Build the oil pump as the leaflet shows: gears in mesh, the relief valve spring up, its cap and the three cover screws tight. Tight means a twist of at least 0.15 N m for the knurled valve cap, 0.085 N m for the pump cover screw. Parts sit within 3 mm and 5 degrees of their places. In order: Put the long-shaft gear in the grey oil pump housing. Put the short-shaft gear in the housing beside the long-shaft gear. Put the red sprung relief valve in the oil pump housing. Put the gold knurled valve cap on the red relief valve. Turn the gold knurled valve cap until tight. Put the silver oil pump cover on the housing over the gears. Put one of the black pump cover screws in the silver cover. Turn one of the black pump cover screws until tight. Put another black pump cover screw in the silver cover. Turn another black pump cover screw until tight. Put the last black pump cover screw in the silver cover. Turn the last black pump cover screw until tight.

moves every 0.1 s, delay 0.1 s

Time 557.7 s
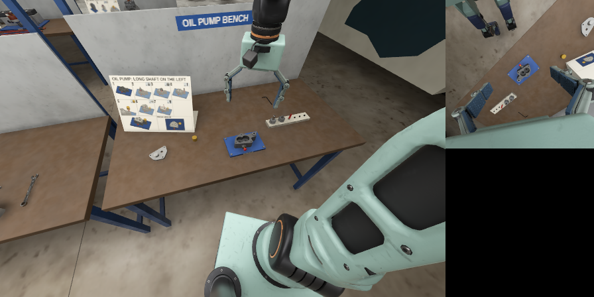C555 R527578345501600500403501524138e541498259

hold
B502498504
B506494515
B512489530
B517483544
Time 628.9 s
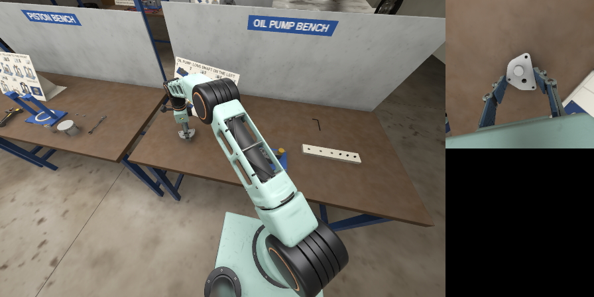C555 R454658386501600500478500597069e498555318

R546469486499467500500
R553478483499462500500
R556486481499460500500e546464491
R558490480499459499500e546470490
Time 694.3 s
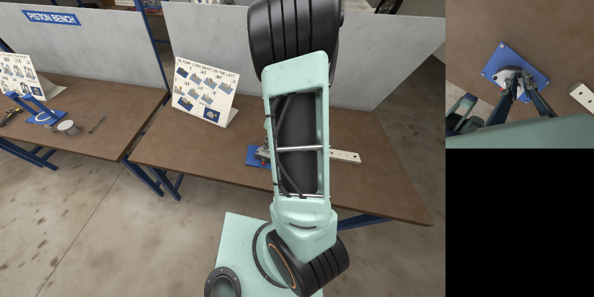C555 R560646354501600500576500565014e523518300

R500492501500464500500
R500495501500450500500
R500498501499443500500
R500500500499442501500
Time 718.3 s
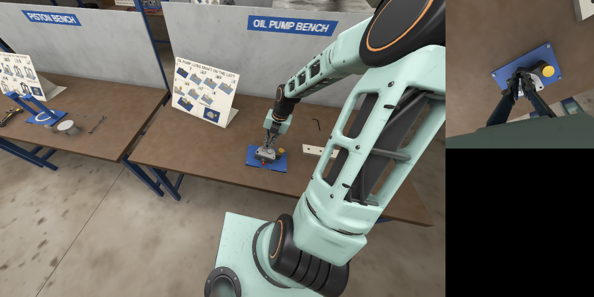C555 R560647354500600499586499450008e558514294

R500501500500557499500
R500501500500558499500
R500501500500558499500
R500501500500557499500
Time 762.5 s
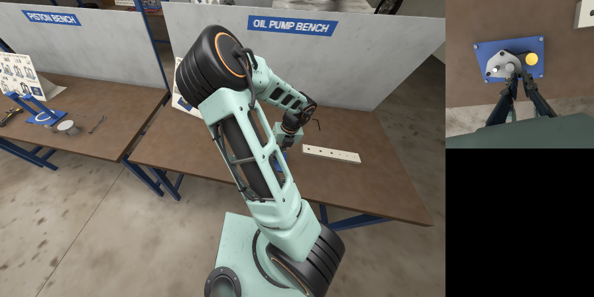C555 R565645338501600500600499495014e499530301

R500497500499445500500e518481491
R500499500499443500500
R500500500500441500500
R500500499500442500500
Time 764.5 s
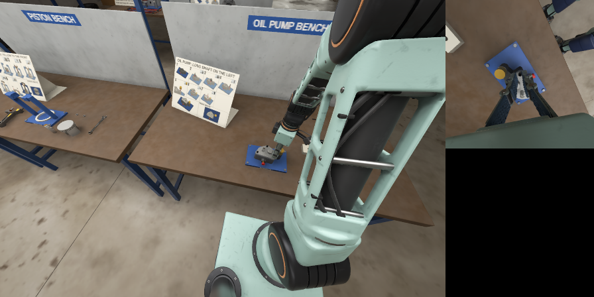C555 R565643338501600499457500410014e541507286

R500503500500450501500
R500509501500465500500
R500511501500478500500
R499507501500488500500
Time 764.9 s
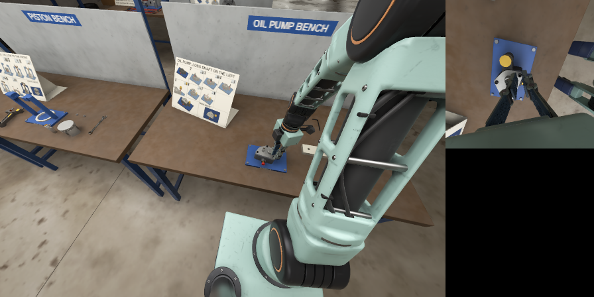C555 R565645338501600500527500404014e545507286

R500502500500495500486
hold
hold
hold
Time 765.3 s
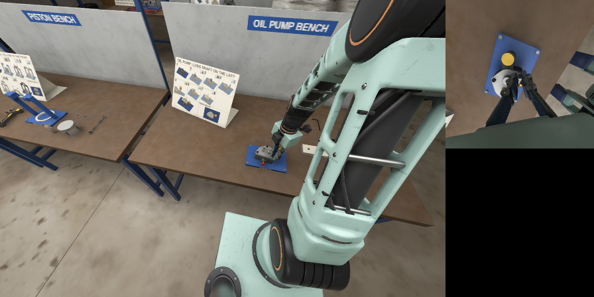C555 R565647338501600499538499408008e546508287

hold
hold
R500500500500506500500
R500500500500516500500
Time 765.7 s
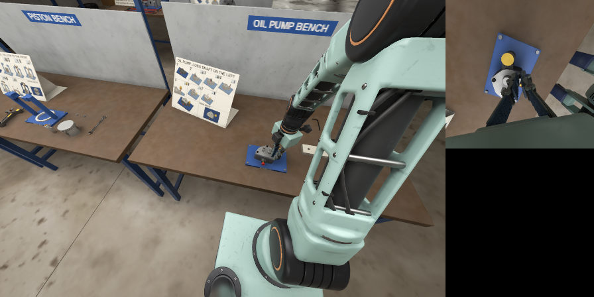C555 R565647338501600500538499407008e546508287

R500500500500531500500
R500500501501546500500e486502503
R500500501501555500500
R500500501500557499500
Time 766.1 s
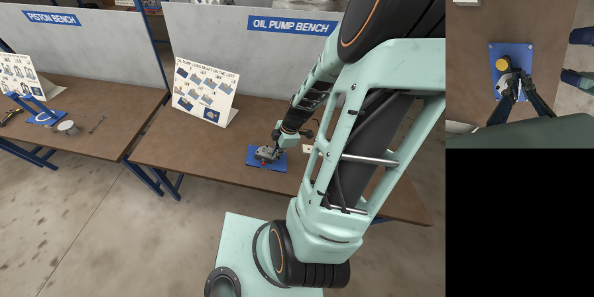C555 R565647338500600500493500400008e543508288

R500500501500558499500
R500500501500557500500
R500500502501558500500
R500500502501559499500e480505505
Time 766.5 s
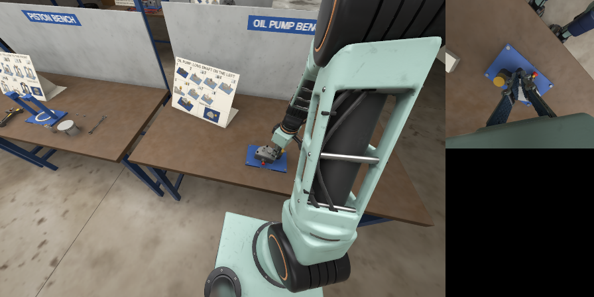C555 R565647338501600499420500441008e537509290

R500500502501558499500
R501500502501558499500
R501500502501558500500
R501500502501557500500e479508507
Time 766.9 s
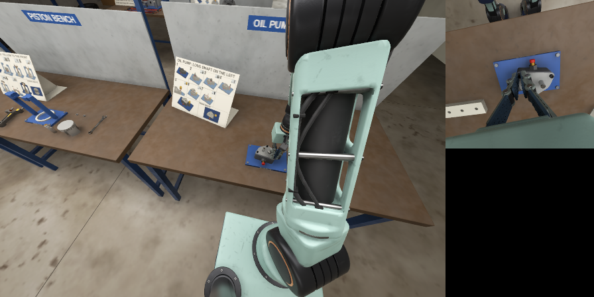C555 R564647338501600499403501525008e529511292

R501500502501557499500
R501500502500558499500
R501500502500558499500
R502500501501557499500e476513506
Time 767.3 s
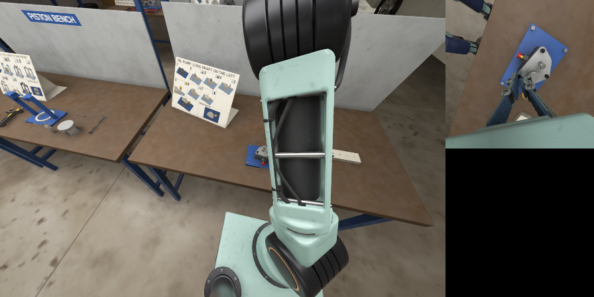C555 R564647338500600499458501591008e520515295

R502500501501557499500
R502500501500558499500
R502500501500557499500
R502500500500558499500e474519508
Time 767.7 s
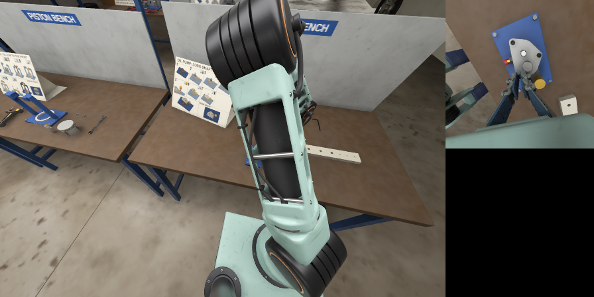C555 R564647338500600500543501590008e510521298

R501500500500558499500
R501500500500558499500
R501500500500550499500
R501500500500537499500e484516504
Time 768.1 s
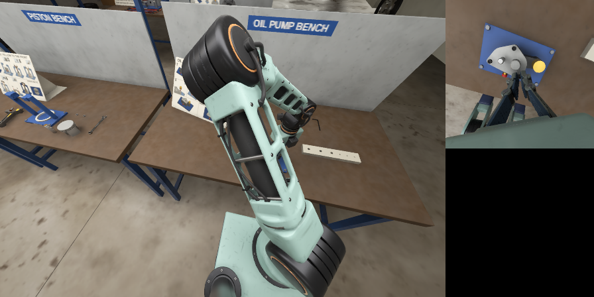C555 R564647338500600500597500525008e500529301

R501500500500523499500
R501500500500510499500
hold
hold
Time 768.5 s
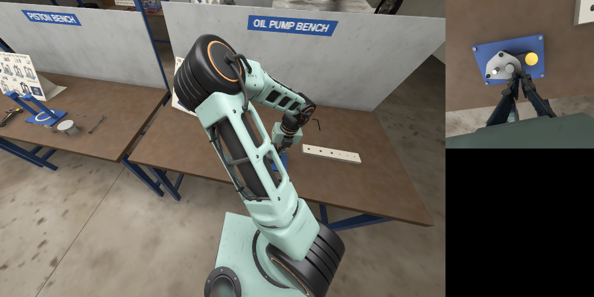C555 R564647338500600500599500487008e496533302

R500500500500500500514
R500500500500500500506
hold
hold
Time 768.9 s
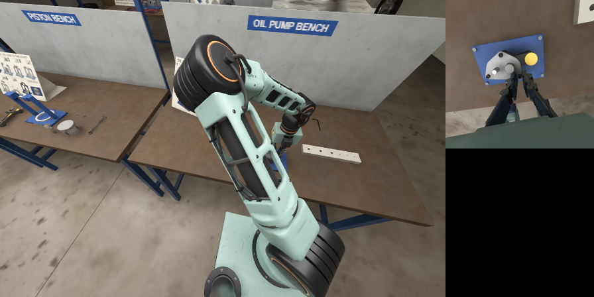C555 R564647338500600500599499486014e496533302

R500499499500498500500
R500494499500491500500
R501489499500481500500
R501491499500465500500
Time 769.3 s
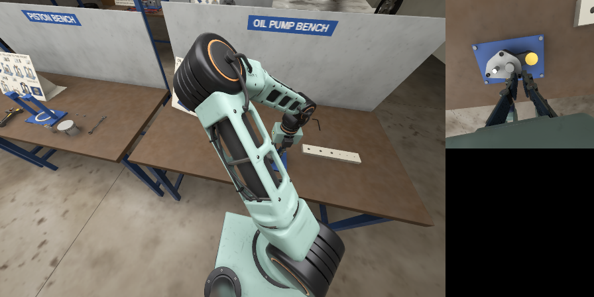C555 R564646338501600500600499492014e497532301

R500495500499450500500
R500498500499443500500e519481492
R500499500500442500500
R500500499500442500500
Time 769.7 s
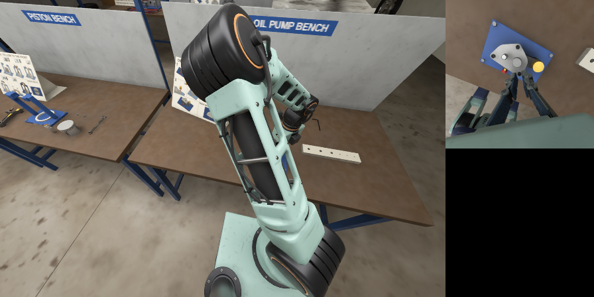C555 R564643338501600500583500556014e503524298

R500500500500442500500
R500500500499441500500e523486493
R500500500499442500500
R500500500499442500500
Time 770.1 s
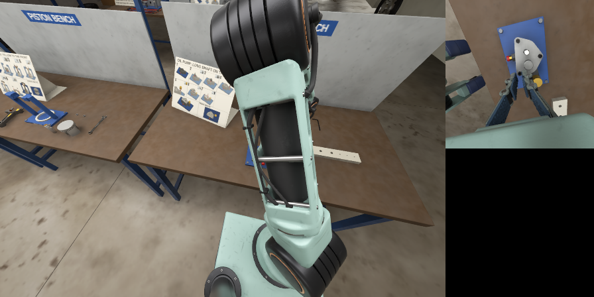C555 R565643338501600500508500600014e514516294

R500499500500442500500
R500499500500442501500e520491494
R500500500499443501500
R500500501499442500500
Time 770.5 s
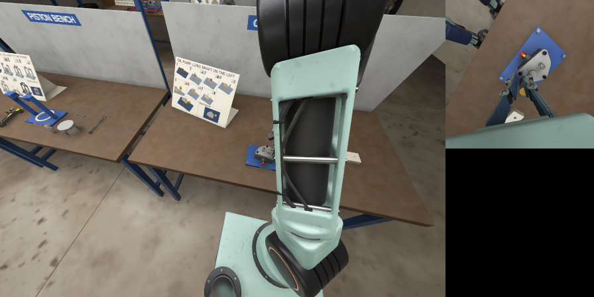C555 R564643338501600500428501569014e524511290

R500500500500442500500
R500500499500442500500
R500500500500443500500
R500500500499442500500e513497497
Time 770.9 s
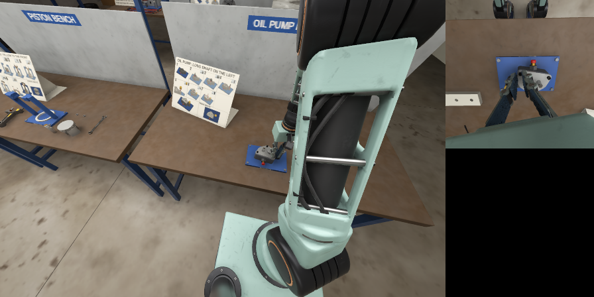C555 R565643338501600500401501488014e532509288

R500500500499442500500
R500500500500443501500
R500500500500441501500
R500500500500442500500
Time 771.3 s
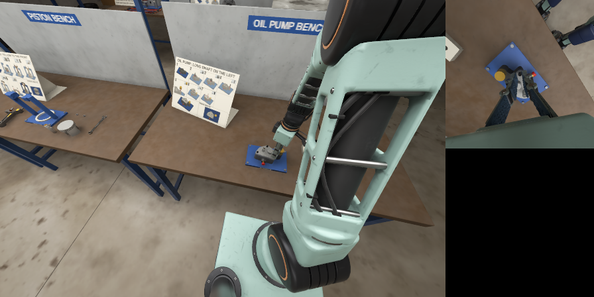C555 R565643338501600500446500416014e539507286

R500501500500444500500e509499498
R500506500500457500500
R499512501500471500500
R500510501500483500500
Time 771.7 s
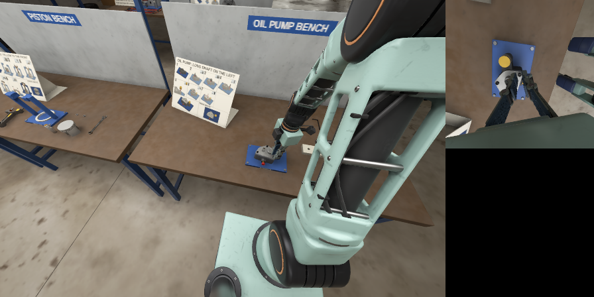C555 R565644338501600500522500402014e543507286

R500505500500492500486
R500501500
hold
R500500501500500500500
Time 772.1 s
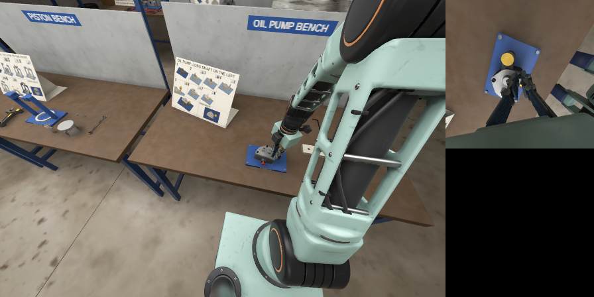C555 R565647338501600500538499407009e545508288

hold
hold
R500500501500502500500
R500500501500511500500
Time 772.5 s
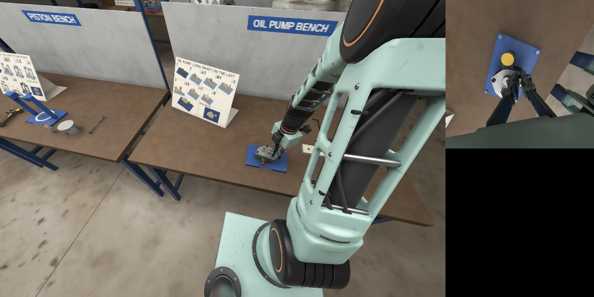C555 R565647338501600500538499407008e545508288

R500500501500523500500
R500500501501539500500
R500500501501552500500
R500500501500558499500
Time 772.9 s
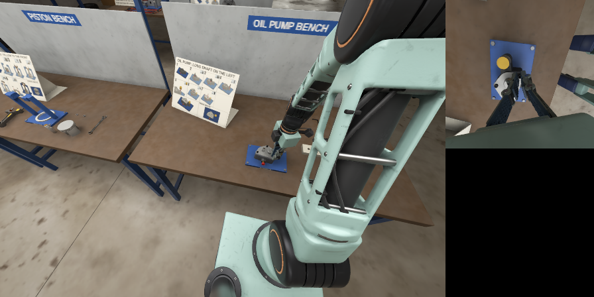C555 R565647338501600499504499400008e543508288

R500500501500558499500e481503505
R500500501501559500500
R500500501501559500500
R500500501500558499500
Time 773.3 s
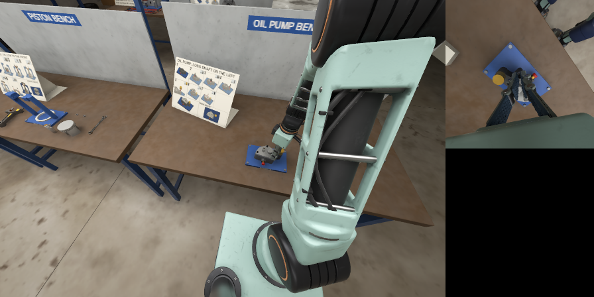C555 R565647338500600500426500433008e536509290

R500500502500559499500e478506505
R500500502501559500500
R501500502501559499500
R501500502501559499500e478508506
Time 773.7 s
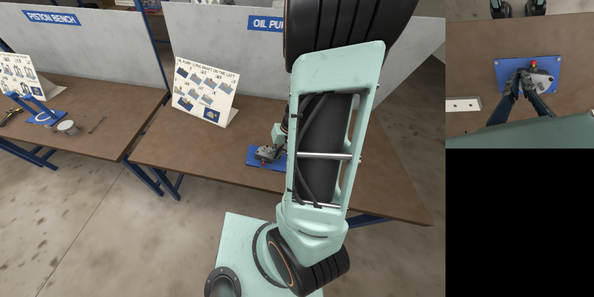C555 R564647338500600499401500515008e528512292

R501500502501559499500
R501500501501559499500
R501500501501558499500e475512507
R501500501501559499500
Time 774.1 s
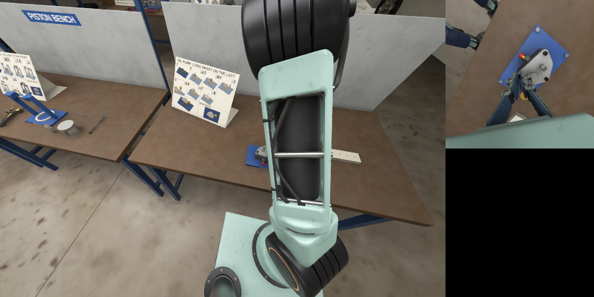C555 R564647338500600499448501586008e519515295

R501500501500559499500
R502500501500559499500
R502500501501559499500e474519507
R501500500501559499500
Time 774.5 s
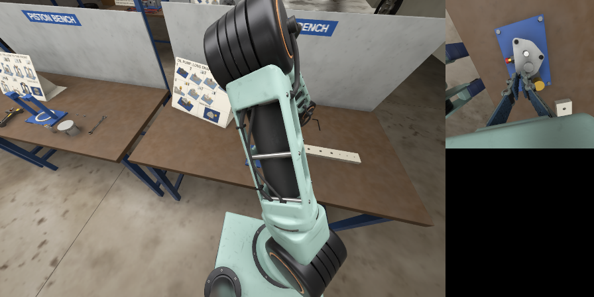C555 R564647338500600499533501594008e509521298

R501500500500559499500
R501500500500559499500e476522507
R501500500500556499500
R501500500500545499500
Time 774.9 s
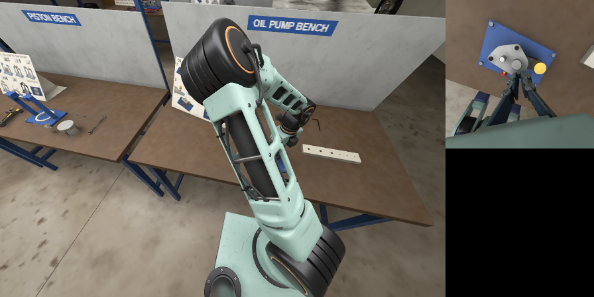C555 R564647338500600500594500533008e499530301

R501500500500532499500
R501500500500517499500
R501500500501506500500
hold
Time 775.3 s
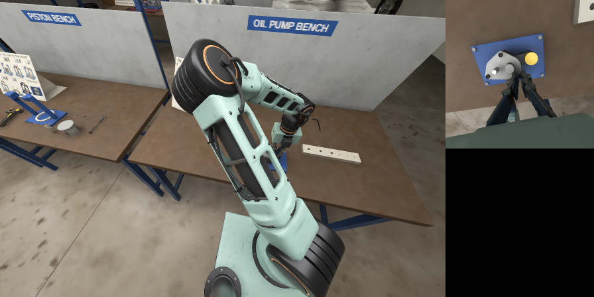C555 R564647338501600499599499485008e495535303

hold
R501500500500500500514
R501500500500500500505
hold
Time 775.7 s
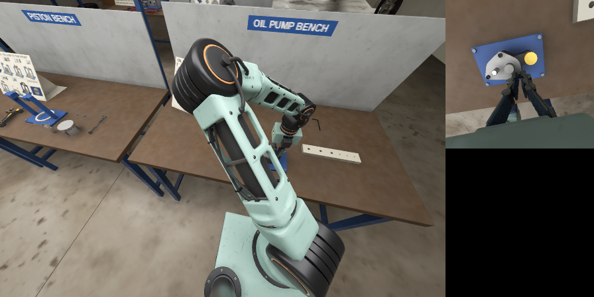C555 R564647338501600500599500483009e495535303

hold
hold
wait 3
R499501500
hold
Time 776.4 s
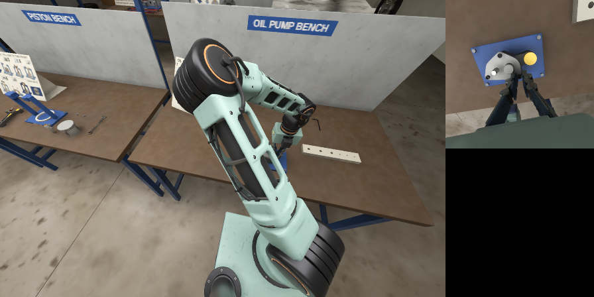C555 R564647338501600500599499483013e495535303

hold
hold
R500489500e496499496
R499476501500500500540
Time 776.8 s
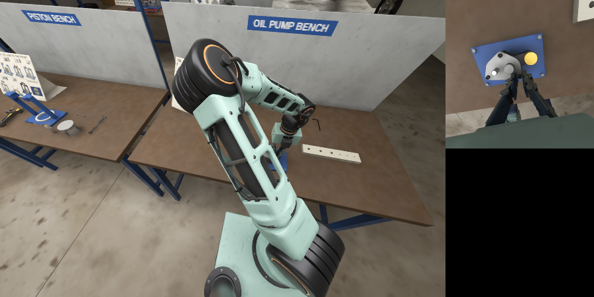C555 R564647338501600500599500483013e495535303

R493461503500500500540
R488452506499500500540
R483453508499500500540
R482461508500500500540
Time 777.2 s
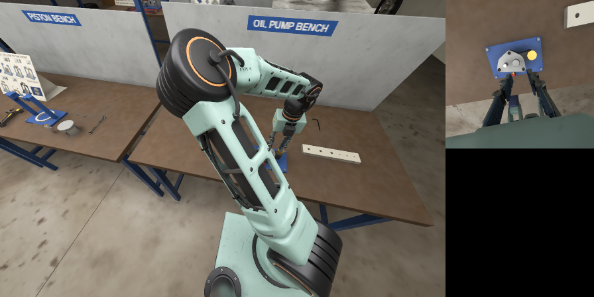C555 R561629340501600500599499484046e492530295

R487475506500500500540e492498488
R493486504499500500540
R497495502499500500540
R499499500500500501540
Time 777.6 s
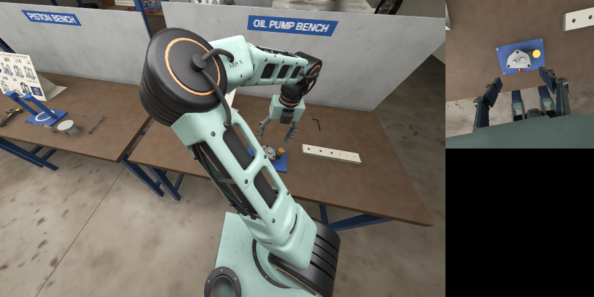C555 R556619342501600500599499484096e489528289

R500500500500500501528
hold
R500501500
hold
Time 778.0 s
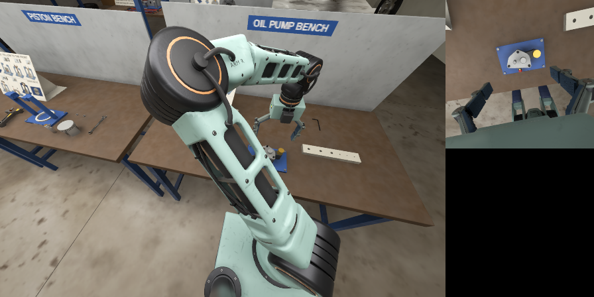C555 R556619342501600500599499484138e489527289

hold
hold
hold
hold
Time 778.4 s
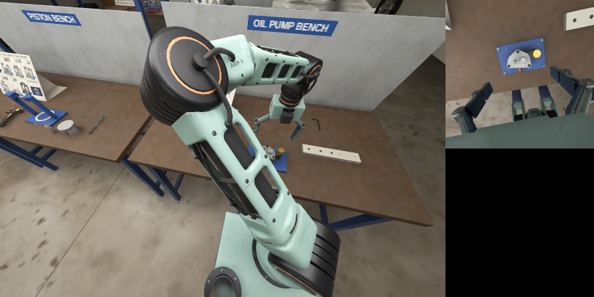C555 R556619342501600500599499484138e489527289

hold
hold
hold
hold
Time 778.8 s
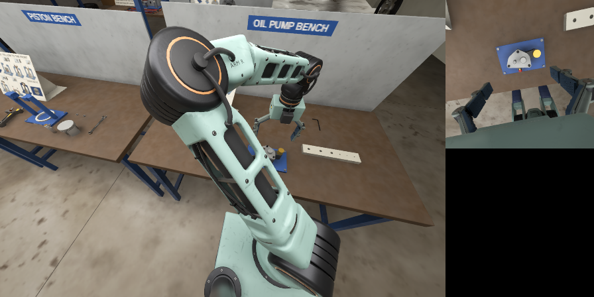C555 R556619342501600500599499484138e489527289

done
